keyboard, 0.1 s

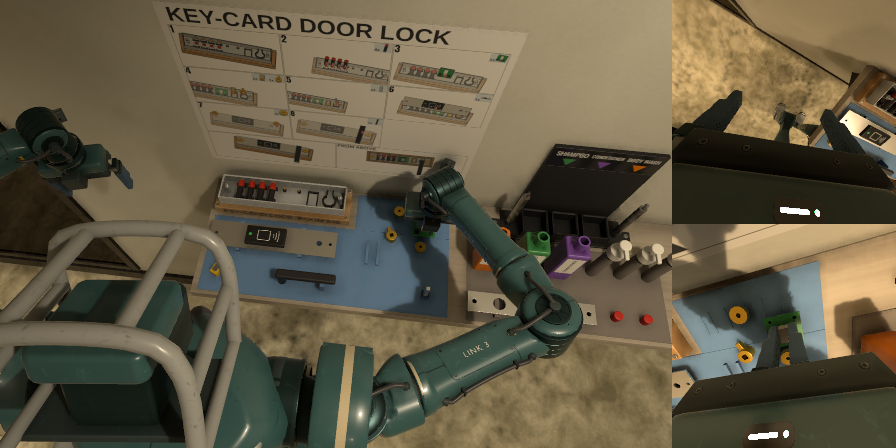R 199 1001 495, 1 99 13, 99 0 -12, 13. L -480 873 515, -1 100 9, 99 0 14, 110. Base. Camera 1034, 0 90 44, 100 0 0

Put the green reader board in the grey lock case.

R> a22 r12 w6 x4
